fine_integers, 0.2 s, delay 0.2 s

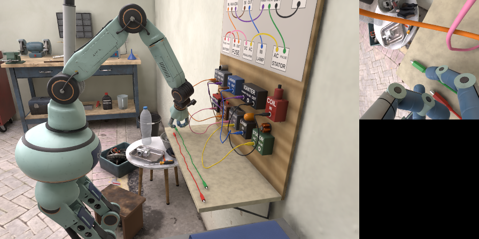R 434 157 45, -4 56 -83, 9 -82 -56, 28, tips 0 28 102, 16 10 147, -16 10 146. Base. Camera 329 -1035 547, 9 92 -37, 100 -9 1
43406,15718,4545,-25409,-1305,138,2818,0,2815,10247,1648,963,14661,-1636,973,14637,0,0,0

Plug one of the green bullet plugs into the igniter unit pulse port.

43530,16885,2276,-25424,-2456,869,2814,0,2809,10249,1640,957,14665,-1629,962,14641,-4,-1,-1
